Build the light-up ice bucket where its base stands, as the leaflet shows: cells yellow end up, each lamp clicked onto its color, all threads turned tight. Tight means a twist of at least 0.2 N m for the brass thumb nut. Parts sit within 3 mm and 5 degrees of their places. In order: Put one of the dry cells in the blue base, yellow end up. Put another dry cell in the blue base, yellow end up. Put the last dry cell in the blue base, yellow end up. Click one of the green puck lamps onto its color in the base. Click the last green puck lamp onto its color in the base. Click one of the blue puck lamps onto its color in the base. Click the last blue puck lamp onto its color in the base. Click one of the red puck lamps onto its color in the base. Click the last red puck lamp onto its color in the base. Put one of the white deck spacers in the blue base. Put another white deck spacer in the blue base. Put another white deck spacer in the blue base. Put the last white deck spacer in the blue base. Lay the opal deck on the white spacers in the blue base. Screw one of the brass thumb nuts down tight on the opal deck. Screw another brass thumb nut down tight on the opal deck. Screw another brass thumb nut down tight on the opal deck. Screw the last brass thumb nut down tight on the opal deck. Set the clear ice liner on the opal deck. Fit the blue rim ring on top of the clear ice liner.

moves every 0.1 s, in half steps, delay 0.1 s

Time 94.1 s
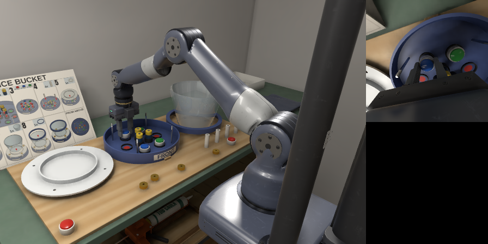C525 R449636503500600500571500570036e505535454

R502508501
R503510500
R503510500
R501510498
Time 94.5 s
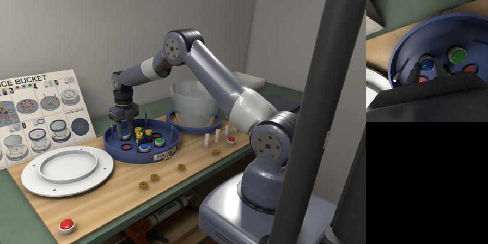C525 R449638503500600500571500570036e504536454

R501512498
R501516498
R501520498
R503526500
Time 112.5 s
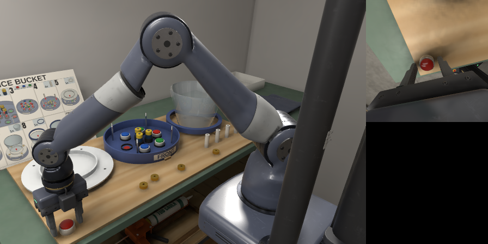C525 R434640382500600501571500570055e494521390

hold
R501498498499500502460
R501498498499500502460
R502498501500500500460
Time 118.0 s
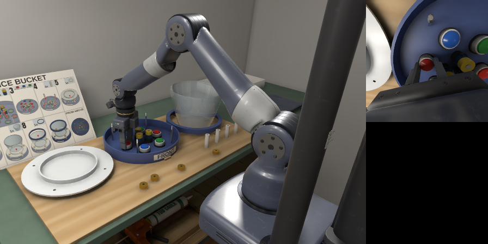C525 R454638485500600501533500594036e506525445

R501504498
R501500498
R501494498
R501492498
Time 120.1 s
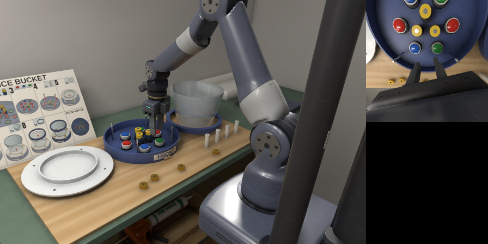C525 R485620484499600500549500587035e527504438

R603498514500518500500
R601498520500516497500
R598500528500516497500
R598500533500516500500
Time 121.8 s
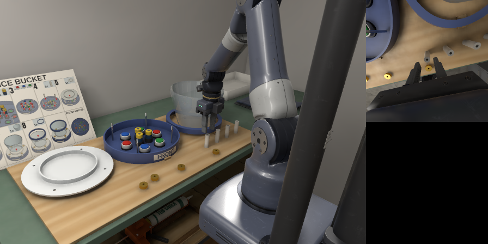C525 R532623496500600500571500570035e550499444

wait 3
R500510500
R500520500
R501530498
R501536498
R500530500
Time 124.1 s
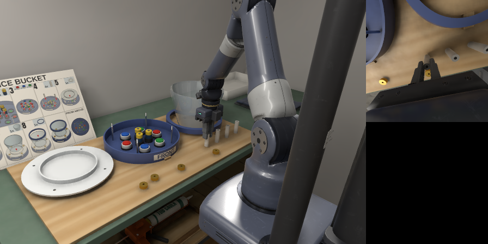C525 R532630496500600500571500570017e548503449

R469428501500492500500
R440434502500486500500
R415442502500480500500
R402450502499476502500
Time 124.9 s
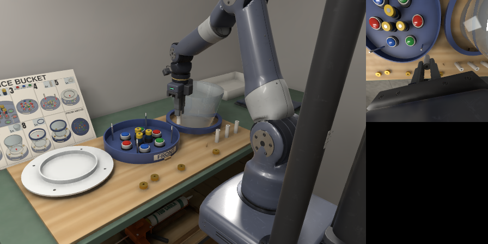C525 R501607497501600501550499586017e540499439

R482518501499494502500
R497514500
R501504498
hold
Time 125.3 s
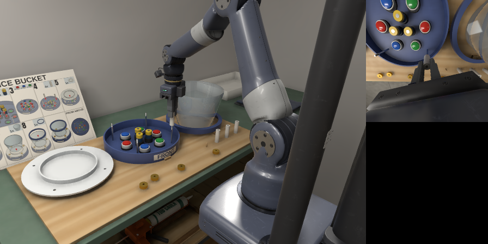C525 R496610498500600500547500588017e536502441

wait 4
R502500501
R503500502502500501500
R503500502503500502500
hold
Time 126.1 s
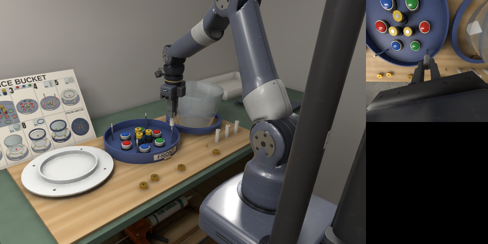C525 R497610498500600501547499588017e536501441

R501502498
R501506498
R501510498
R501510498
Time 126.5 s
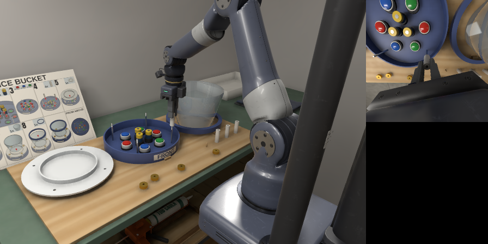C525 R497611498499600501547499588017e536502441

R501510498
hold
hold
hold
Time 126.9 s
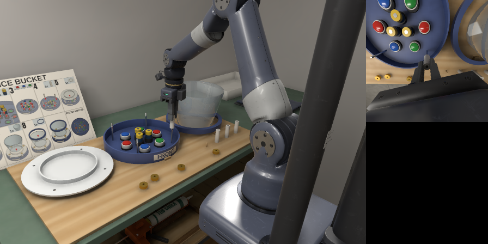C525 R497613498499600501547499588017e536502442

R502510501
R502524501
R501540498
R501554498
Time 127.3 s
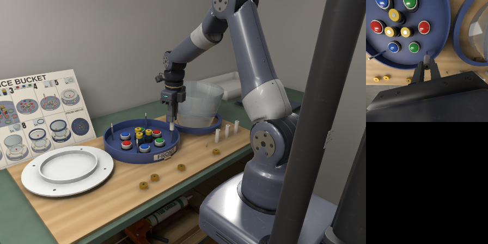C525 R496615498499600501547499588017e535503443

R501572498497500500500
R501554498
R503536500
R503522500500500500510
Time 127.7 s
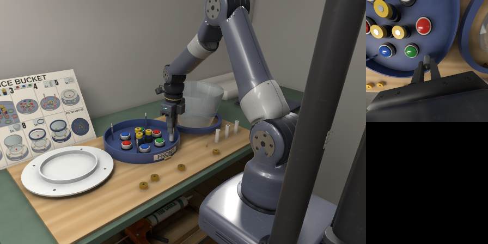C525 R497628498499600500547501588017e531508448

hold
R501502498
hold
hold
hold
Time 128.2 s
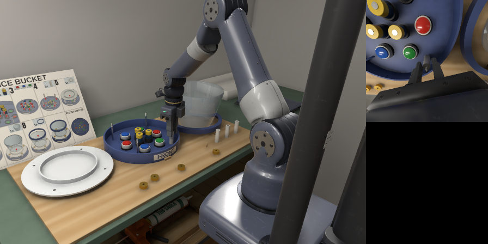C525 R497630498499600500547501588027e530510450

R503482500500500500508
R504462501
R518436503502504501500
R536424505500508500500
R564442512500512500500
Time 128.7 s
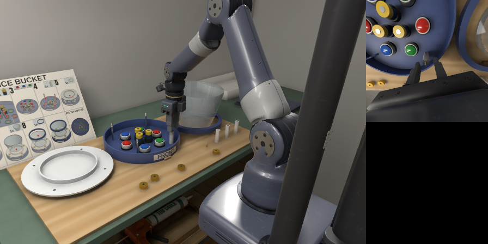C525 R499620499499600500549500587035e536503444

R589470519501516498500
R601494520500518497500
R605504521498518499500
R605510521500520500500
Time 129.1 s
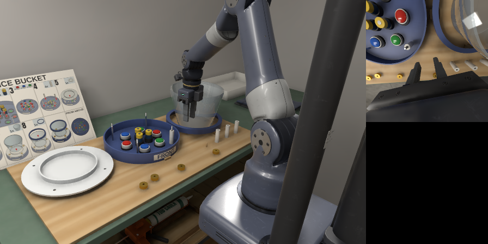C525 R516615502499600501558500582035e544500443

R605512521501520498500
R594520520501516498500
R575530515500512497500
R545532507500508497500
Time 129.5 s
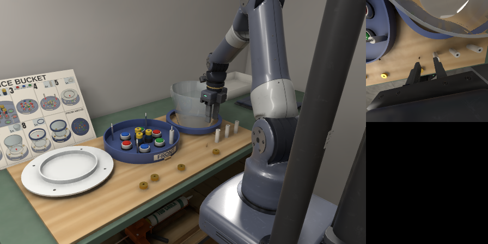C525 R538618506499600501568500573035e553500446

R518526503501504498500
R504514501
hold
hold
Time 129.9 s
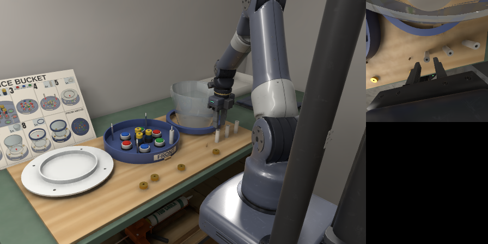C525 R544623508500600501571499570035e555502450

hold
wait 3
R500508497
R500518497499500502500
R498530499
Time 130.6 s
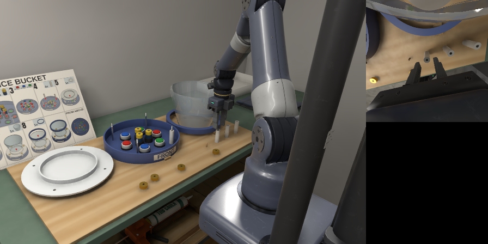C525 R544625507500600501571499570035e555503450

R500536500
R501530498
R501518498
R501508498
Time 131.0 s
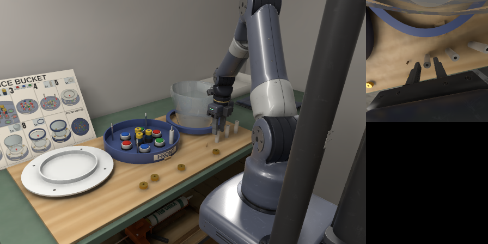C525 R544631507500600500571500570035e554506455

hold
hold
R501500498500500500465
hold
hold
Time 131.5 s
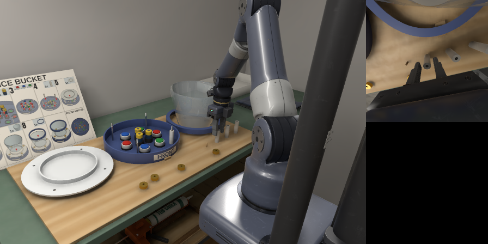C525 R544632507500600500571500570024e554506456

R500498500
hold
hold
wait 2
R500484497
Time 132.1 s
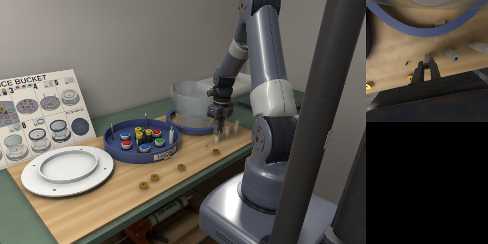C525 R544632508500600500571500570017e554506456

R498464499
R493438499
R480422500500502500500
R452430500500506500500
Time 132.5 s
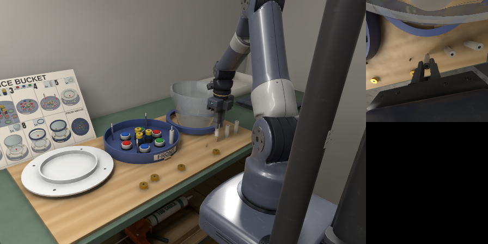C525 R543622508500600500571500570017e554503451

R423452501500508500500
R405472502498510499500
R396484503500510500500
R398490507499510502500
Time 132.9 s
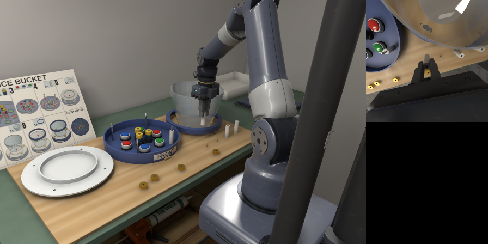C525 R525613508501600500576499565017e549501446

R400490511499512502500
R400488518502512501500
R400488524502510501500
R403490531500510503500
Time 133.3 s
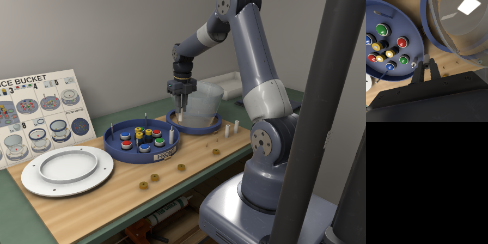C525 R502611512501600500581499558017e538505448

R402490538499512502500
R406488543500512500500
R410490544502510501500
R418494540502510501500
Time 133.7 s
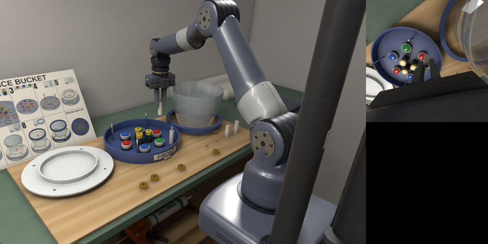C525 R481608521501600500586499551017e527516455

R430500534502508501500
R457506523
R479510511500502503500
R494506505
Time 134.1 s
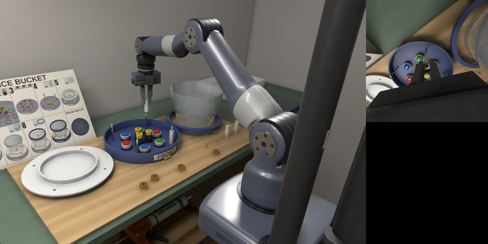C525 R468609527500600500588500547017e518528461

hold
R503498500
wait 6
R504500498503500500500
hold
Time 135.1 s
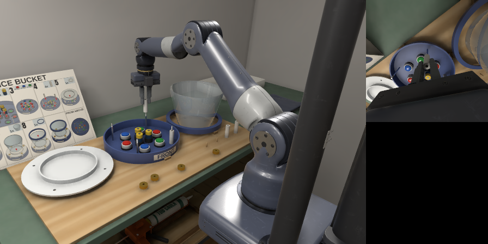C525 R467610528500600500589500546017e518530462

R504498498503500500500
R503500500
R501504498
R501508498
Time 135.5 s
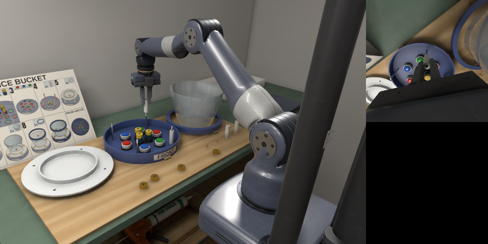C525 R468610528500600502589499546017e518529461

R501510498
R501510498
R501508498
hold
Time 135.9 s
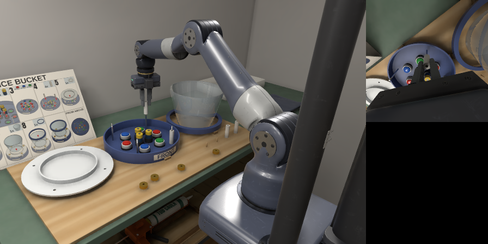C525 R468613527500600502589499546017e517529461

hold
R503498500
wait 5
R501508498
R501522498
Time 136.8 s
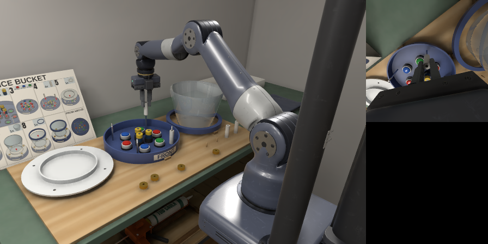C525 R468614527500600502589499546017e517530462

R501538498
R503550500
R503554500
R501550498
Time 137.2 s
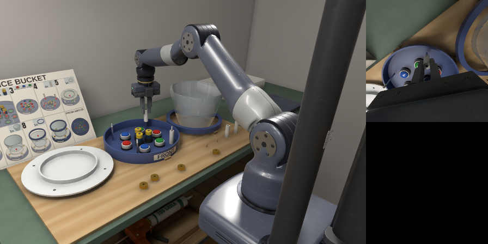C525 R468623527500600502589499546017e516533463

R501536498
R501522498500500500510
R500508500
R502502501
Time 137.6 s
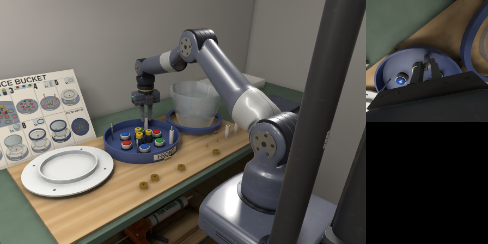C525 R468630527500600502589499546025e515536464

R503500500
hold
hold
R501482498500500500508
R504462498
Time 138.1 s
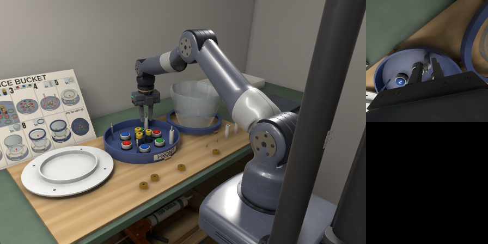C525 R468630527500600502589499546027e515537465

R515438491
R531424483500498500500
R558438471499494502500
R582462460499492502500
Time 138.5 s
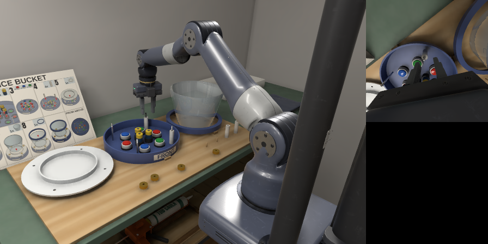C525 R471619526500600502588499547035e519528461

R592484453498492499500
R595496452498490499500
R597504456498490499500
R601504464500490500500
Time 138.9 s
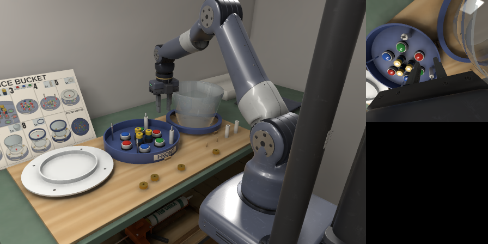C525 R489614516499600501585500553035e530513454

R602504473500490500500
R603504481498490499500
R606504494498490499500
R605504505498490499500
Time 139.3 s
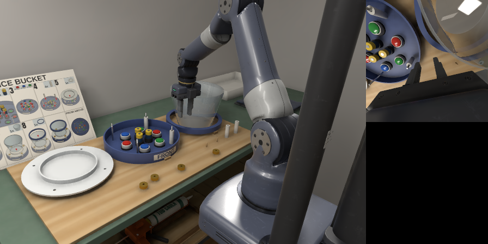C525 R515615510499600501580500560035e544503448

R603504514498490499500
R602504521501492498500
R602504526501492498500
R600508527498490499500
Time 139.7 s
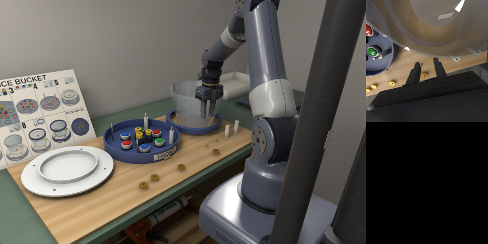C525 R535616513499600500576500565035e552502450

R587518525498492499500
R571526520501494498500
R540526511501496498500
R515524504
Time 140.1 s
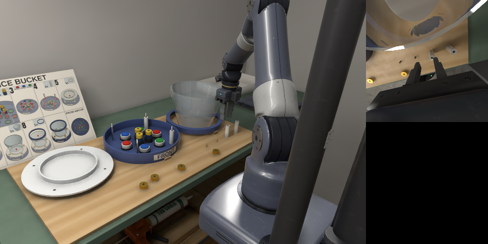C525 R554620518500600500572500570035e560505455

R503514500
hold
hold
hold
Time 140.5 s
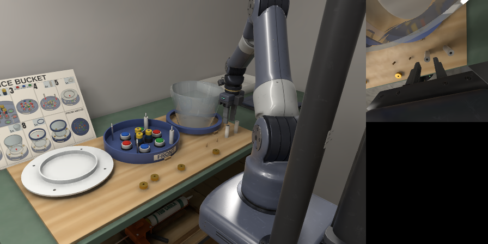C525 R556623519500600500571500570035e560506457

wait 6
R500500500
hold
hold
hold
R500508497
R500518497
R501530498
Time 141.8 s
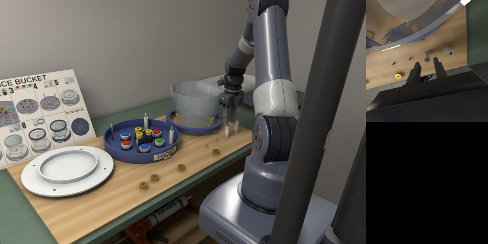C525 R556624519500600500571500570035e560507457

R500536500
R500530500
R501518498
R501508498
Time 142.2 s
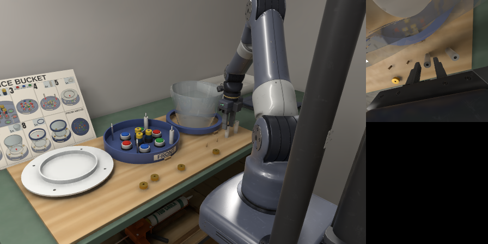C525 R556631519500600500571500570035e560510461

hold
hold
R501498498500498500465
hold
